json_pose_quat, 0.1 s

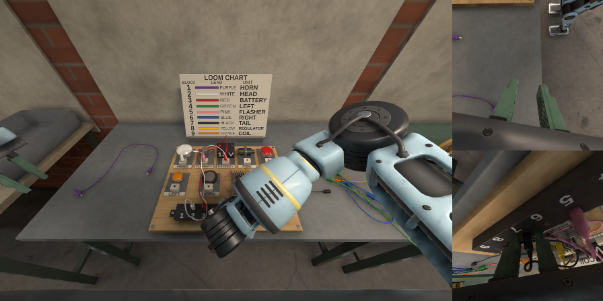R 398 -62 59, 54 -32 -78, 51 86 0, 21. L 389 469 234, -6 -29 -96, -97 26 -1, 28. Base. Head 0 45. Camera 183 0 543, 71 0 -70, 0 -100 0
{"right": {"position": [0.398, -0.062, 0.059], "rotation": [0.323, 0.250, 0.908, -0.089], "gripper": 0.021}, "left": {"position": [0.389, 0.469, 0.234], "rotation": [0.115, 0.601, -0.785, 0.096], "gripper": 0.028}, "base": [0.000, 0.000, 0.000], "head": [0.000, 0.778]}

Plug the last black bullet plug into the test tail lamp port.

{"right": {"position": [0.396, -0.061, 0.064], "rotation": [0.323, 0.250, 0.909, -0.089]}, "left": {"position": [0.389, 0.469, 0.233]}}
